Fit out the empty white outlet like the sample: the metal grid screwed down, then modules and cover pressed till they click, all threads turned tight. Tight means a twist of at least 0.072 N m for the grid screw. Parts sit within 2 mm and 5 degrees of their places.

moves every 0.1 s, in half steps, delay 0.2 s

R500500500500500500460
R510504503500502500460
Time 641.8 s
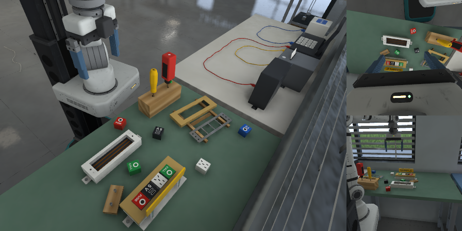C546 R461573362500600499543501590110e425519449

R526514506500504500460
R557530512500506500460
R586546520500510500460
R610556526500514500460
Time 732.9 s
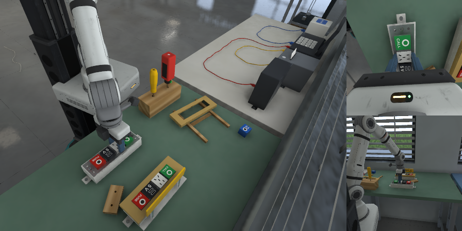C546 R465644349500600500578500437037e438527416

R498496499
hold
hold
R500496497500500500513
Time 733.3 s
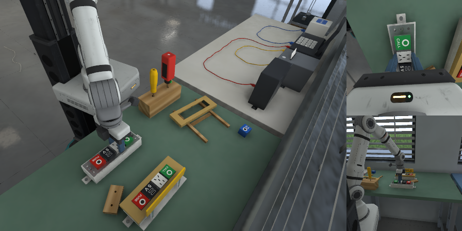C546 R465644349500600500578500437037e438527417

hold
hold
hold
hold
hold
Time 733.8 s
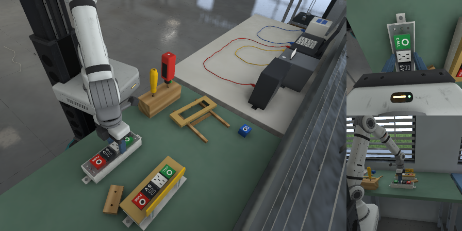C546 R465644348500600500578500437050e438527417

R502482501500500500540
R505462504
R525446520
R550446540500502500500
R580460563502506501500
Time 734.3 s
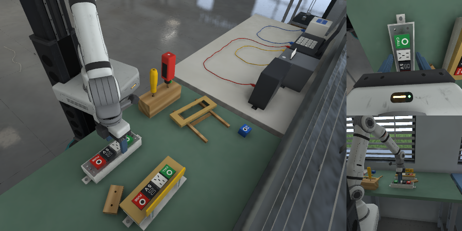C546 R465640349500600500578500437067e437526419

R599476578502510501500
R608492586500510500500
R611496588500510500500
R611498588501512498500
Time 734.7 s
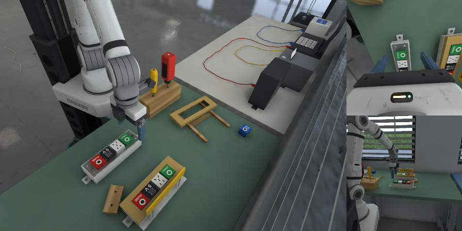C546 R479632360500600500575500434090e439523428

R613498587501512498500
R613500587501512498500
R614500588501512498500
R615504586501510498500
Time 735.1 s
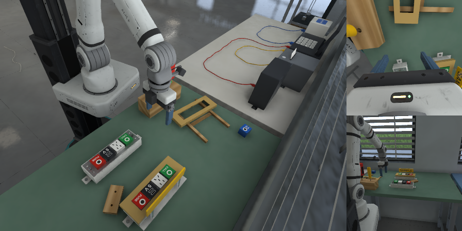C546 R502631377500600499570500429090e444523432

R612510584501510498500
R595526573
R575542557500506500500
R542552534
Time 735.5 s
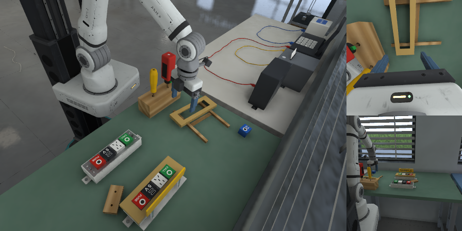C546 R524632394500600499565500424090e454525435

R517548514
R502530501
hold
hold
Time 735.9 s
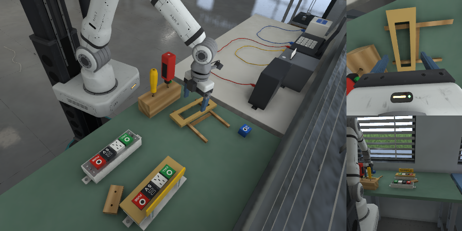C546 R534640402499600499563500422090e464529434

hold
hold
R506518502
R511536506
R511546506
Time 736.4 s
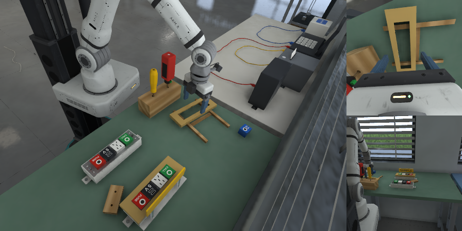C546 R534642402500600500563500422090e465530434

R505538504
R500528500
R500520500
R500512500
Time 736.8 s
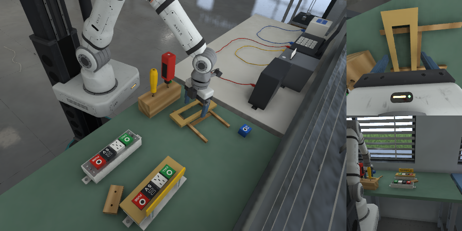C546 R536649403500600500563500422090e469532432

hold
hold
R500500500500500500460
R500500500500500500460
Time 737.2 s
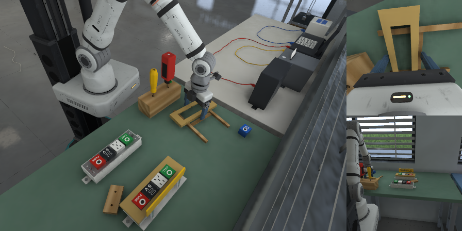C546 R536652403500600500563500422090e471533432

R500500500500500500460
R500498500500500500460
R498498499500500500490
R500500500500500500490
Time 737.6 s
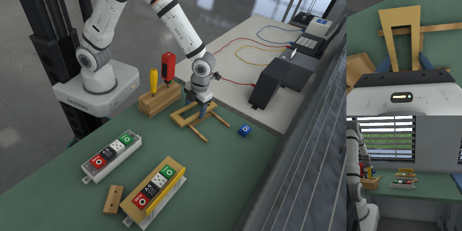C546 R536652403500600500563500422073e471533432

R500500500500500500490
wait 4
R500482500
R495464496
R477442484501498498500
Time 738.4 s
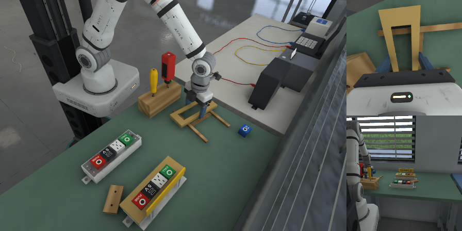C546 R536652403500600500563500422073e471533431

R455436467
R428444446500494500500
R409462428499492502500
R398478419499492502500
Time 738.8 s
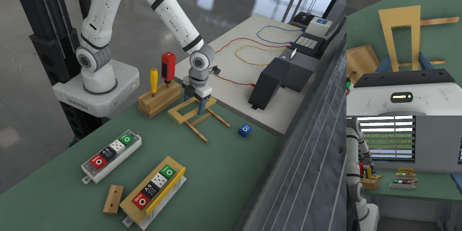C546 R532643400501600500563500423073e463529433

R394484418500492500500
R392488417500490500500
R393490416500490500500
R393492416499490502500
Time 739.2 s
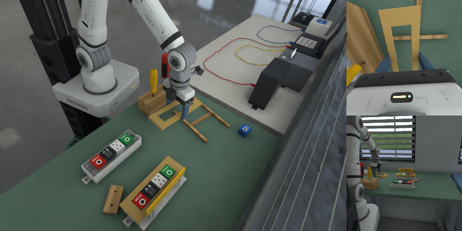C546 R513637385501600500567500426073e451525431

R395490417499490502500
R393490416499490502500
R393490416499490502500
R393496416499490502500
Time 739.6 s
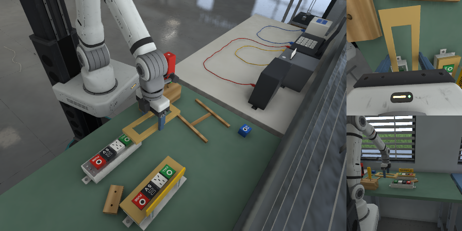C546 R491635368501600500572499431073e443524429

R399504418499492502500
R415524430499494502500
R437538448499496502500
R466544473
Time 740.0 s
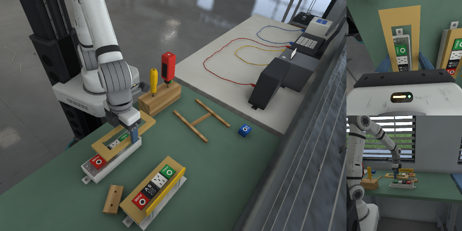C546 R470634352501600500577500436073e437524423

R487540490
R498524499
hold
R500500500
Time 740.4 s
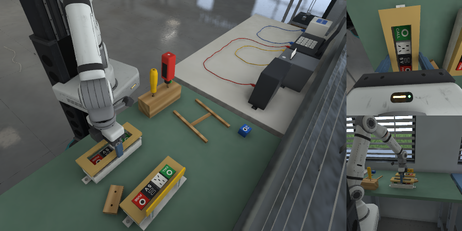C546 R461642345500600500578500437073e437527416

R502500501
hold
hold
hold
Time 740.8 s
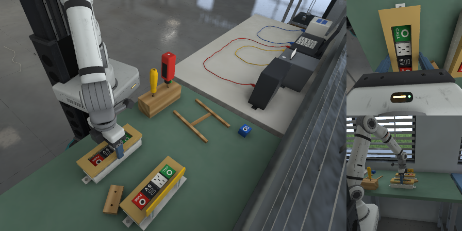C546 R461643345500600500578500437073e437527415

R502506501497500495500
R502510504493500489500
R500514503
R500512500
R502510497
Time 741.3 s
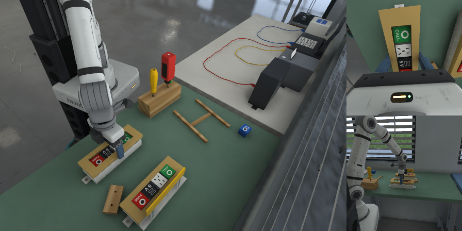C546 R462644345503600498578496437073e437527416

hold
R503506500502500504500
R500508500507500508500
R500506500505500507500
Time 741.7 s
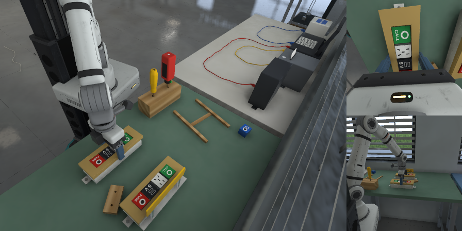C546 R462646345504600497578495437073e437527415

hold
hold
hold
R500508500
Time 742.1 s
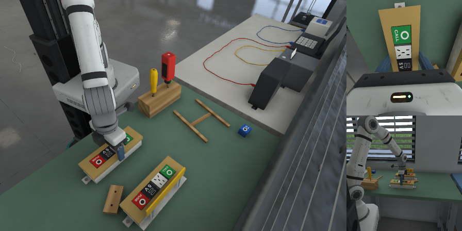C546 R462646345500600499578500437073e438528413

R500516500
R502524501
R502530501
R502532501
hold
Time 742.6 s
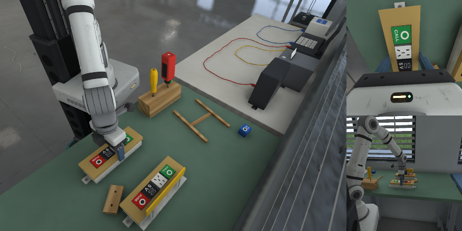C546 R462647345499600499578500437073e438528413

hold
R502518501
R502506501
R502500501
R502496501
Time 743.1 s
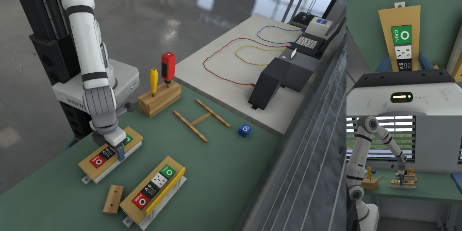C546 R462647345499600499578500437073e438528413

hold
hold
R502496501501500498517
hold
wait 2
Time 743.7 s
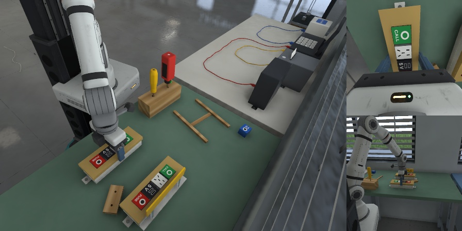C546 R462647345499600499578500437073e438528413

R500498500
hold
hold
hold
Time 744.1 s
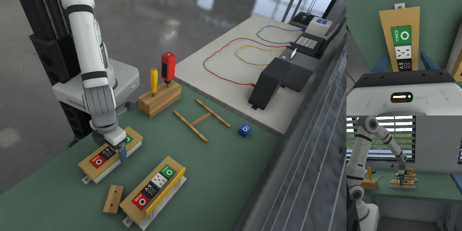C546 R462646345500600500578500437090e438528413

R500484500
R500464500
R498434506
R494414513
R489402530
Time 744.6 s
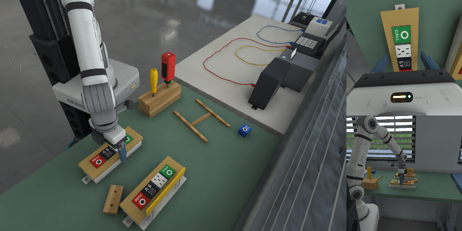C546 R462643345500600500578500437090e437527415

R484406546
R484428543
R489452530
R496478512
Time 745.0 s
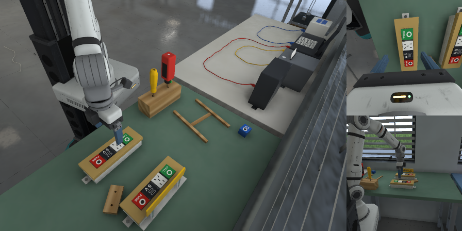C546 R460625351500600499578500437090e432522429

hold
hold
R500502500
hold
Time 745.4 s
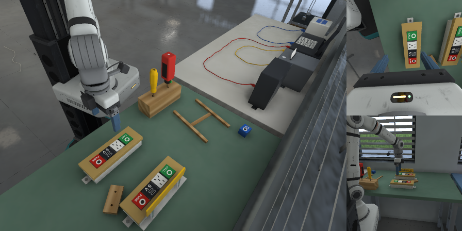C546 R459619355500600500578500437090e430521435

hold
hold
hold
hold
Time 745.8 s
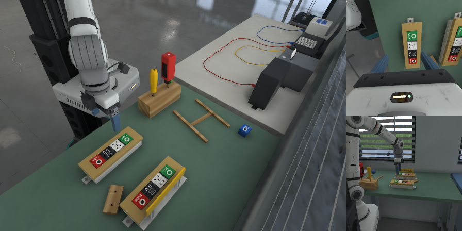C546 R459619355500600500578500437090e430521435

hold
hold
hold
hold
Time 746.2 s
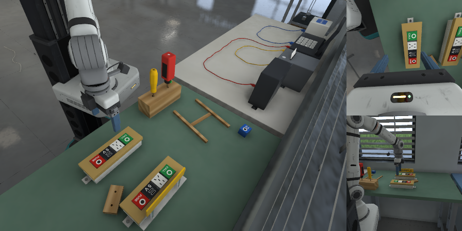C546 R459619355500600500578500437090e430521435

done
